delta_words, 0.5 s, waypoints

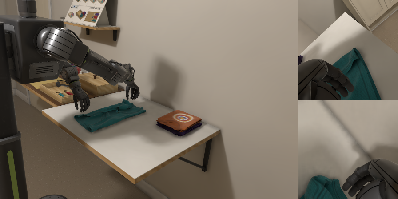R -84 540 1446, -9 98 -15, 55 17 82, 30, tips 13 18 105, 18 61 105, 3 60 105, -10 61 102, -24 63 92. L -341 545 1232, 0 100 -1, -78 0 63, 29, tips 12 -19 104, 18 -60 105, 3 -61 106, -10 -61 102, -23 -63 92. Base. Camera 1385, 2 35 94, 100 -7 0

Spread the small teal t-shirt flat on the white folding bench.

R right 1 down 41 away 1 tipaway 0 open 1t500500499i500500500r500500500l500500500 L right 10 down 45 away 5 tipaway 1 tipleft 1 close 1t500500500i500500500m500500500r500500500l500500500 B500500500
